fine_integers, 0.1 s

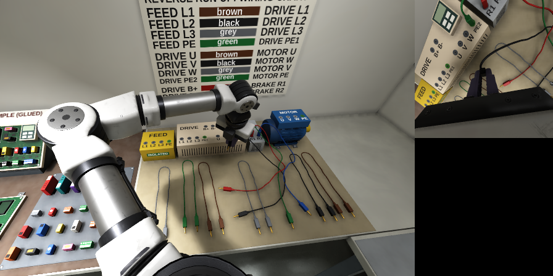R 708 -138 147, 25 -2 -97, -62 -77 -14, 11. Base. Head -6 43. Camera 252 -8 608, 72 -7 -69, -10 -100 0
70843,-13829,14672,-28737,10293,-3746,1127,0,0,0,-988,7586

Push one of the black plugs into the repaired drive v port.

73552,-13690,15603,-29334,9284,-6007,27,2,0,0,-992,7585
